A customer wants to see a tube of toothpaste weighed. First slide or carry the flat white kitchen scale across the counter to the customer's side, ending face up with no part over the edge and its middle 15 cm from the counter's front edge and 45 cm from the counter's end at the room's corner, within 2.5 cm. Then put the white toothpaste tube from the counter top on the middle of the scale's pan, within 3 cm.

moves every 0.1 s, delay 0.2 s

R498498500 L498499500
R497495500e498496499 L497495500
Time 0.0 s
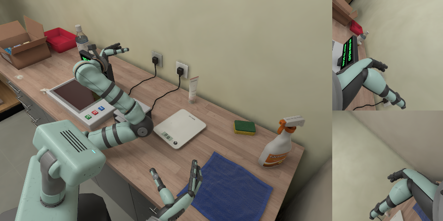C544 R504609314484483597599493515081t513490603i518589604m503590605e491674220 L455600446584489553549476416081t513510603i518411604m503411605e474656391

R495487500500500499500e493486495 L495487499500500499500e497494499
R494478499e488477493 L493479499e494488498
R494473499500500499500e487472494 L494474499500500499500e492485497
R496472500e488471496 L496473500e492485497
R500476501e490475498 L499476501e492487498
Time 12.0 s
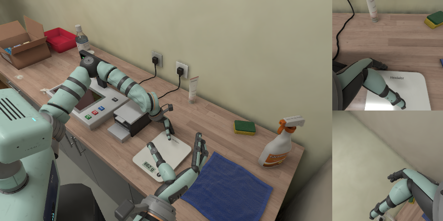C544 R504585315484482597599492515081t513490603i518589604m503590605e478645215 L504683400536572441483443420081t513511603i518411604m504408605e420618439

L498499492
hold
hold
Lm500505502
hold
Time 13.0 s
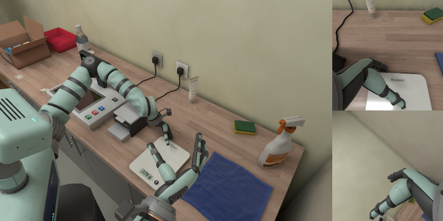C544 R504585315484482597599492515081t513490603i518589604m503590605e478645215 L503683395536572441483442420081t513510603i518411604m503413606e422617438

Lt500498501i500502501m501499499
R497499500499500502500 L499495501t500492501i500508501m501498499
R496501501498501505500 L500491503t500492501i500509501m500500499
R494503502497501508500 L503486507501500499500t500490502i500505501m500505500
R491505503496501511500 L505482512503499499500t500501500i500499500m500502500
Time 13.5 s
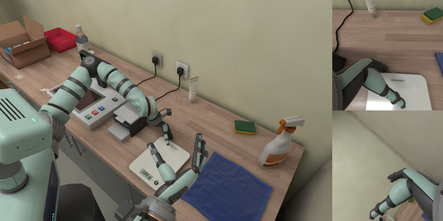C544 R504585315484483597599493515081t513490603i518589604m503590605e478644215 L503683395536572441483442420081t513509604i518414605m504412605e422617438

R490507504495501515500 L506481521505496498500t500500499i500503499m500506500
R489508505495502517500 L508484531507494497500i500503499m500505500
R488509506494502517500 L509487539510493496500t500497499i500503499m500505500
R488510507493501517500 L509490544512493495500t500493501i500505501
R489511507492501517500 L509491545512492494500t501478500i500514501m500508500
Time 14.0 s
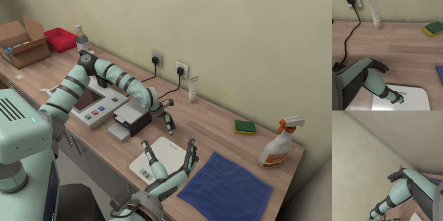C544 R500589317490487599598518512081t513490603i518589604m503590605e477638214 L507675405541575448486448415069t513502605i518422605m504419605e419615439

R489512507492502517500 L509491546512491494500t500499500i500499500m500502500e498499500
R488513507492502517500 L508489547513491495500
R488515508492502516500 L507488546513492495500
R488516509491502516500 L507487546512492495500
R487519511491502516500 L506487546512492495500
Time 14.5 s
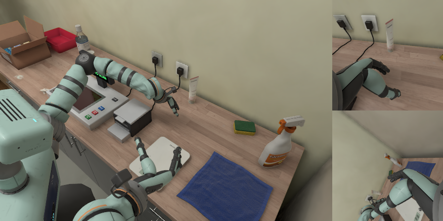C544 R495597321496498600587550504081t513490603i518589604m503590605e478630217 L512670430554579472495469405057t513494605i518425606m504424605e417615440

R488521512490502516500 L506486546512492495500
R488523512490503515500 L506486545512492495500
R488525513490503515500 L505487540510493495500
R487527514490504515500 L504488534509494496500e506500497
R487529515489504515500 L502491524507496497500
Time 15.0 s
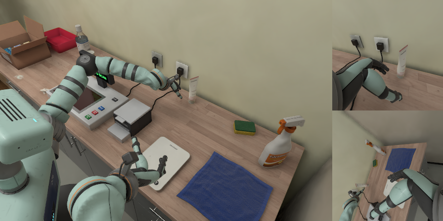C544 R489609327499515599568573490081t513490603i518589604m503590605e481624225 L517664457563578497508490401063t513498605i518423605m504423605e417617440

R487531516489504514500 L501493513504498498500
R487533517490505514500 L500496506502498499500
R487535518489506514500 L499497501501499499500
R487536518489506514500 L499498499
R486538519489506514500
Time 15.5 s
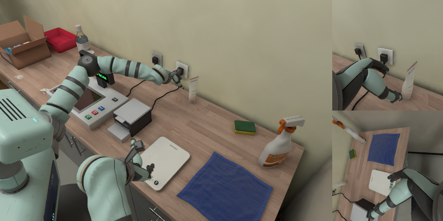C544 R482627336500534594543585470081t513490603i518589604m503590605e487622238 L518660469566574509514500401063t513498605i518423605m504423605e419617440

R486540520489507513500
R487540521489507513500 L499498499
R487541521490507513500
R487542521490507513500
R488542520490508512500e503526535
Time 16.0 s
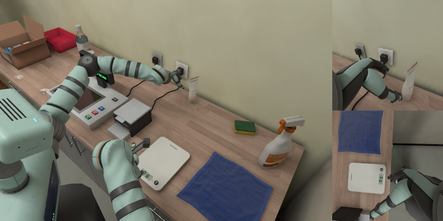C544 R475650347501553585515584447081t513490603i518589604m503590605e492626257 L518660469567574510514500401063t513498605i518423605m504423605e419617440

R488540518491507511500
R491536514494506508500
R494531510496504506500
R499524506498502503500
R503516504499501501500
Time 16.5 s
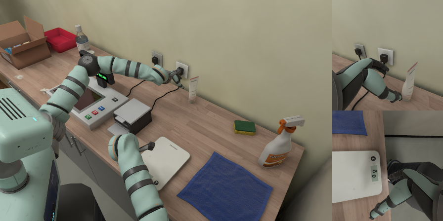C544 R469674358498567574491574433081t513490603i518589604m503590605e493638275 L518660469567574510514500401063t513498605i518423605m504423605e419617440

R506508505
R508504507
R508501507
R507499506
R505498504
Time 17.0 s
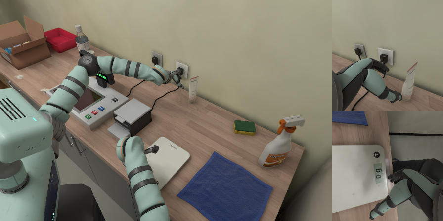C544 R472683362498569573487572432081t513490603i518589604m503590605e493643278 L518660469567574510514500401063t513498605i518423605m504423605e419617440

R503498503i502497501
hold
R501498500i502496502
Ri502496502
Ri502496502
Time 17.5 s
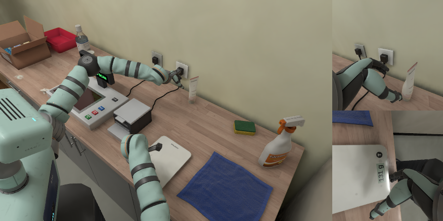C544 R474683364498569572486571431081t513490603i517591603m503590605e492643280 L518660469567574510514500401063t513498605i518423605m504423605e419617440

hold
hold
L500498498
L500497498
hold
